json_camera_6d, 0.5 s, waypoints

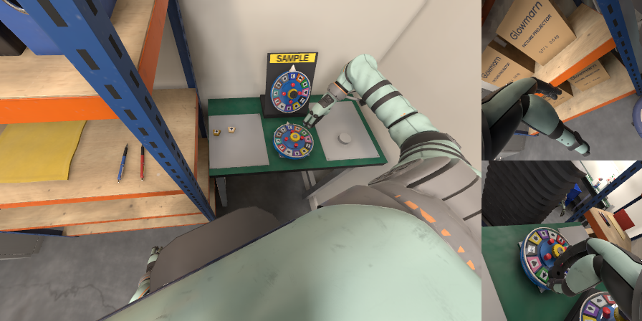R 266 -138 654, -3 44 90, -87 42 -24, 20, tips 13 23 104, 20 56 105, 5 56 105. L -313 404 704, -4 45 89, 42 82 -40, 81, tips 13 10 103, 18 -89 104, 3 -90 105. Base. Camera 903, 4 -45 -89
{"right": {"position": [0.266, -0.138, 0.654], "rotation": [0.486, 0.793, -0.369, -0.874, 0.424, -0.238], "gripper": 0.020, "thumb": [0.013, 0.023, 0.104], "index": [0.020, 0.056, 0.105], "middle": [0.005, 0.056, 0.105]}, "left": {"position": [-0.313, 0.404, 0.704], "rotation": [0.906, -0.359, 0.222, 0.420, 0.816, -0.396], "gripper": 0.081, "thumb": [0.013, 0.010, 0.103], "index": [0.018, -0.089, 0.104], "middle": [0.003, -0.090, 0.105]}, "base": [0.000, 0.000, 0.000]}

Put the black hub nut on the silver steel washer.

{"right": {"position": [0.207, -0.102, 0.640], "rotation": [0.889, 0.423, -0.177, -0.457, 0.788, -0.413], "gripper": 0.006, "thumb": [0.014, 0.033, 0.102], "index": [0.019, 0.052, 0.104], "middle": [0.005, 0.049, 0.103]}, "left": {"position": [-0.313, 0.404, 0.704], "rotation": [0.907, -0.360, 0.221, 0.420, 0.816, -0.396], "gripper": 0.081, "thumb": [0.013, 0.010, 0.103], "index": [0.018, -0.089, 0.104], "middle": [0.003, -0.089, 0.105]}, "base": [0.000, 0.000, 0.000]}
